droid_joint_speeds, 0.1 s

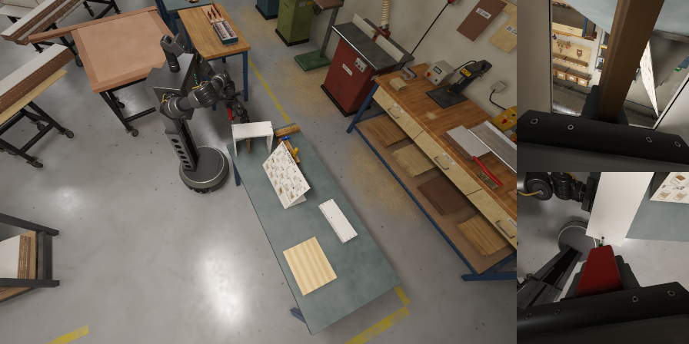R joints 131 18 -110 122 -63 29 -32, 418 -121 455, -1 0 -100, 72 -69 -1, 42. L joints 36 13 -76 64 -3 31 36, 529 -98 137, 25 -97 0, 97 25 0, 16. Torso joints 871. Base. Camera 671 -1170 1575, -2 48 -88, 99 10 4

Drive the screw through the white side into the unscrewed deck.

[-0.05, 0.00, -0.03, 0.02, 0.01, -0.07, 0.00, 0.71, 0.00, -0.01, 0.00, -0.01, 0.00, 0.01, 0.00, 1.00, 0.000, 0.000, 0.000, 0.00]
